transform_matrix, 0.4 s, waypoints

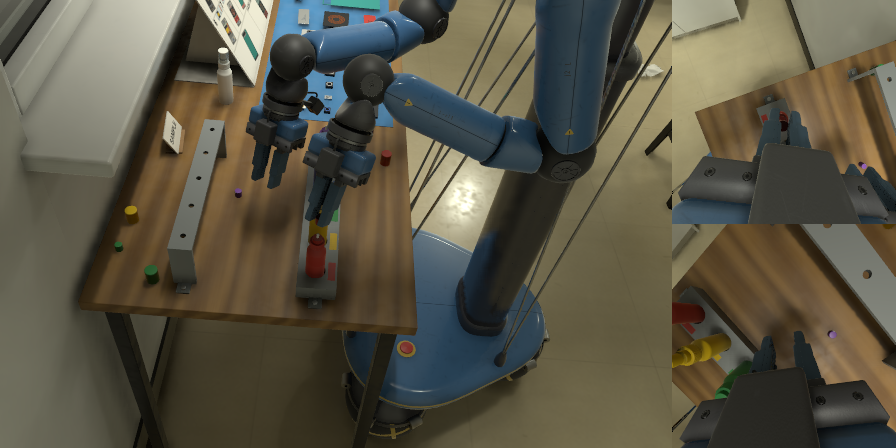R 433 149 111, 16 31 -94, 86 -52 -3, 26. L 332 294 176, 25 43 -87, 87 -50 0, 13. Base. Camera 336 959 891, -3 -67 -74, -100 -4 8
right matrix: 0.491 0.856 0.161 0.433 0.797 -0.516 0.314 0.149 0.352 -0.027 -0.936 0.111; gripper: 0.026
left matrix: 0.433 0.867 0.245 0.332 0.753 -0.498 0.429 0.294 0.494 -0.001 -0.869 0.176; gripper: 0.013
base: 0.000 0.000 0.000

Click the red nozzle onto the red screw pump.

right matrix: 0.851 0.464 0.245 0.489 0.445 -0.886 0.132 0.104 0.278 -0.004 -0.961 0.061
left matrix: 0.433 0.867 0.248 0.332 0.753 -0.499 0.429 0.294 0.496 0.001 -0.869 0.175; gripper: 0.000
